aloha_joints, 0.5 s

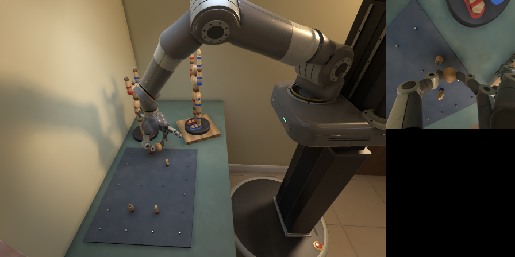R joints -21 61 -37 95 38 49 78, 633 -58 63, 0 0 -100, -67 -74 0, 26, tips 0 -28 175, 30 114 166, 0 21 177, -30 112 167. Torso joints 821. Base. Camera 432 596 692, 4 -77 -63, -100 -2 -4
[-0.371, 1.072, -0.643, 1.652, 0.669, 0.855, 1.360, 0.17, 0.000, -0.028, 0.175, 0.030, 0.114, 0.166, 0.000, 0.021, 0.177, -0.030, 0.112, 0.167, 0.821, 0.000, 0.000, 0.000]

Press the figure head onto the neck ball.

[-0.377, 1.062, -0.650, 1.653, 0.655, 0.868, 1.364, 0.07, 0.000, -0.005, 0.167, 0.030, 0.100, 0.174, 0.000, -0.011, 0.161, -0.030, 0.103, 0.172, 0.821, 0.000, 0.000, 0.000]
